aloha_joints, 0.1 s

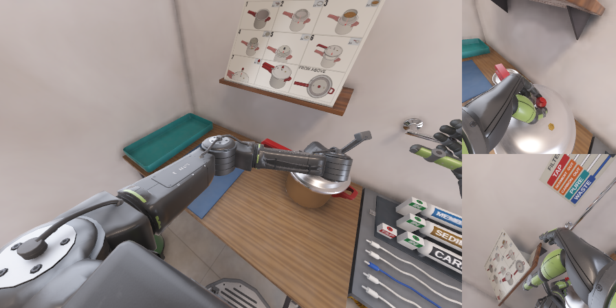R joints 16 27 10 143 32 -54 102, 457 -206 474, 59 79 16, 79 -61 10, 96, tips 15 -12 123, 21 106 124, 4 106 125, -13 107 122, -28 104 102. L joints 77 -1 -86 75 19 -84 145, 626 -103 231, 56 -46 -69, -64 -77 -1, 10, tips 15 -28 124, 15 -62 125, 7 -44 71, -10 -40 63, -21 -39 57. Torso joints 452. Base. Head 26 44. Camera 98 34 645, 65 32 -69, 44 -90 0
[1.336, -0.017, -1.501, 1.314, 0.337, -1.462, 2.531, 0.10, 0.015, -0.028, 0.124, 0.015, -0.062, 0.125, 0.007, -0.044, 0.071, -0.010, -0.040, 0.063, -0.021, -0.039, 0.057, 0.274, 0.463, 0.171, 2.497, 0.563, -0.949, 1.777, 1.00, 0.015, -0.012, 0.123, 0.021, 0.106, 0.124, 0.004, 0.106, 0.125, -0.013, 0.107, 0.122, -0.028, 0.104, 0.102, 0.452, 0.000, 0.000, 0.000, 0.451, 0.762]

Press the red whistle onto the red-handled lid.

[1.338, -0.015, -1.499, 1.320, 0.337, -1.466, 2.531, 0.00, 0.016, -0.042, 0.120, 0.017, -0.050, 0.122, 0.007, -0.044, 0.068, -0.010, -0.040, 0.061, -0.020, -0.040, 0.054, 0.273, 0.463, 0.171, 2.498, 0.562, -0.950, 1.777, 1.00, 0.015, -0.012, 0.123, 0.021, 0.106, 0.124, 0.004, 0.106, 0.125, -0.013, 0.107, 0.122, -0.028, 0.104, 0.102, 0.452, 0.000, 0.000, 0.000, 0.451, 0.762]
